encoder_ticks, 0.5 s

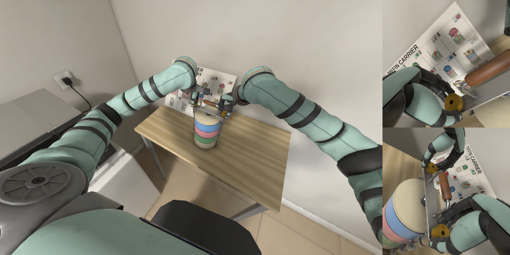R joints 72 28 -51 98 82 -96 66, 491 35 238, 1 0 -100, 79 61 1, 22, tips 14 21 105, 20 55 106, 6 58 106. L joints 57 46 -36 109 83 -121 100, 521 175 236, 0 0 -100, -100 -10 0, 23, tips 12 -21 105, 20 -58 106, 6 -56 105. Torso joints 354. Base. Head 20 47. Camera 85 26 592, 61 23 -75, 34 -94 -1
2870,2369,1471,3162,2984,961,2800,22,14,21,105,20,55,106,6,58,106,2695,2567,1642,3287,2996,669,3183,23,12,-21,105,20,-58,106,6,-56,105,354,0,0,2048,2275,2585

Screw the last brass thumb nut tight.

2906,2357,1423,3173,2961,862,3060,5,13,34,101,19,50,104,5,53,104,2653,2573,1703,3279,2997,793,2910,7,13,-27,103,19,-55,105,6,-55,104,354,0,0,2048,2274,2585
